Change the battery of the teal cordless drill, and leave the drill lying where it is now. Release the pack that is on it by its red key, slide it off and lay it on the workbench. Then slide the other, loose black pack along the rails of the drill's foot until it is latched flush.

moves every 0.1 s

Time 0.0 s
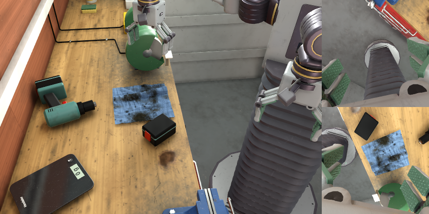C543 R491621451500600500413500550112e513593545 L573621364500600500413500549112e672578348

R502498501500500500488 L502499501
R499500501500502500500
R495503501500504501460
R487507503501509502467
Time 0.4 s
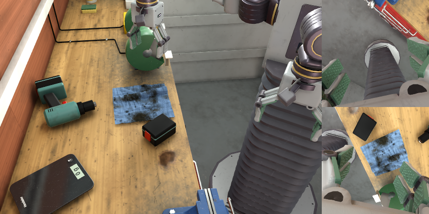C543 R489623451499600500416499554079e513593545 L574622364500600500413500549112e672578348

R480511504501514503474
R472516505501519504500 L502498500
R464520506501523506500
R459523506501526507500
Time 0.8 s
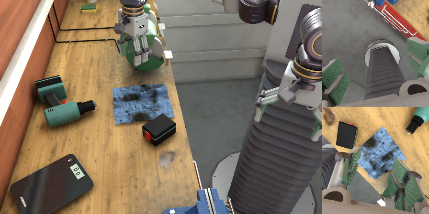C543 R475631453493600504436493577062e513592544 L574621364500600500413500549112e672578348

R458524506500528507500
R458524507500528507500
R458524507499528508500
R458524506498528509500
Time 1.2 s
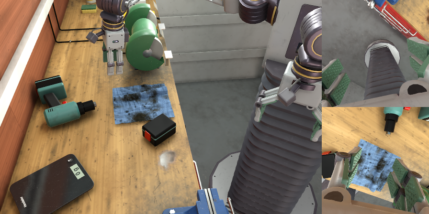C543 R456642456486599508474489596062e511593542 L574621364500600500413500549112e673578348

R458524507498527509500
R458524507498527509500
R458525506497527509500
R457525506496527509500
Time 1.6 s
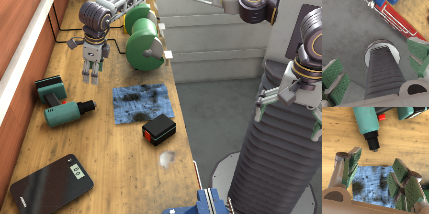C543 R437654460478597512516491598062e508597537 L574621364500600500413500549112e673578348

R457524506496527510500
R457524506495527510500
R458524507495527511500
R458524507494526511500
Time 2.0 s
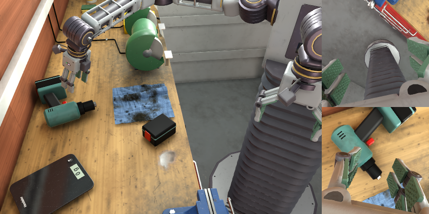C543 R420664462471594516550500587062e504603529 L574621364500600500413500549112e673578348

R459523506494525511500
R464521505494523510500
R470517504494519509500
R478512503496514507500
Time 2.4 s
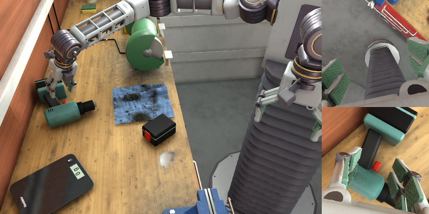C543 R404674465465592519575515565062e500610520 L573621364500600500413500549112e673578348

R486507502497509505500
R493502501498505503500
hold
hold
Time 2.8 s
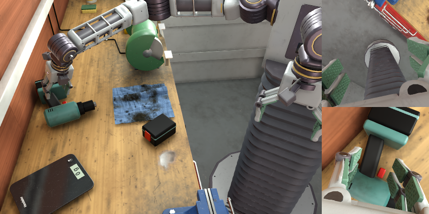C543 R399676466462590520579520557062e500613517 L574621364500600500413500549112e673578348

hold
hold
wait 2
R503496501
hold
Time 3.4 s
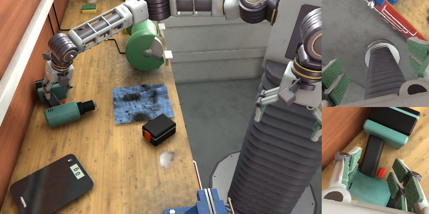C543 R399676466462590520579520557062e500613517 L574621364500600500413500549112e673578348

hold
hold
R498500501e498501492
R494504503
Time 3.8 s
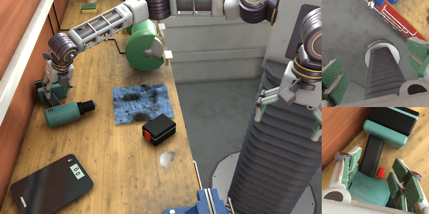C543 R399676466462590520579520557062e500612517 L574621364500600500413500549112e673578348

R491509504500501501500
R490514505
R491517505
R492518505
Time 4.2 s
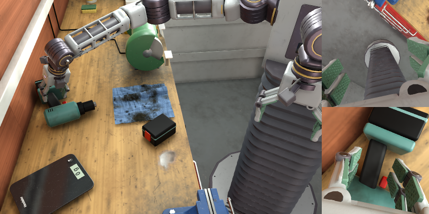C543 R394683468462590521580520557062e499615513 L574621364500600500413500549112e673578348

R493518505
R494517505
R495516505
R495514505
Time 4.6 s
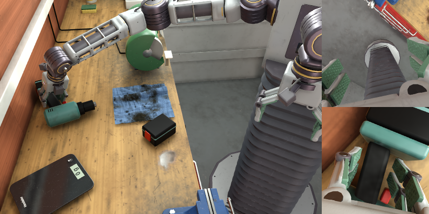C543 R390691470462590521580520557062e498619508 L574621364500600500413500549112e673578348

R497510503
R498507502
hold
R501499502
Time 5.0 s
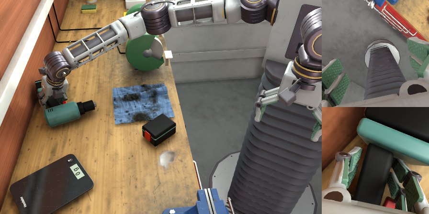C543 R389695470462590521580520557062e498621505 L574621364500600500413500549112e673578348

L501499501
R502497502500500500460
R502497502500500500460
R501498502500500500460
